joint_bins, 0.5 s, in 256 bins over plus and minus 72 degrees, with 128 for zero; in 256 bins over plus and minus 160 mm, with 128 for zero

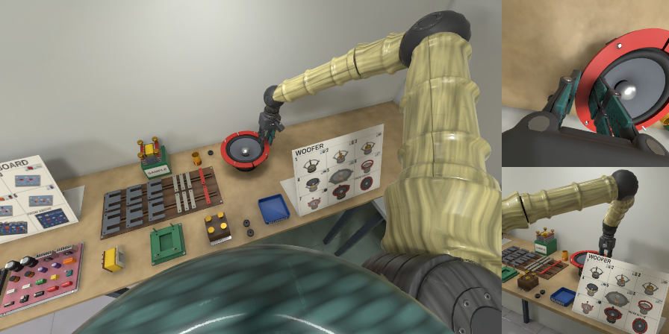R joints 108 43 38 92 -68 -47 32, 783 -328 125, 0 11 -99, -2 99 11, 27. Torso joints 784. Base. Head -19 52. Camera 121 -26 845, 58 -20 -79, -33 -94 0

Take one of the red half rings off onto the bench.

133 121 120 130 120 127 140 48 128 128 128 128 128 128
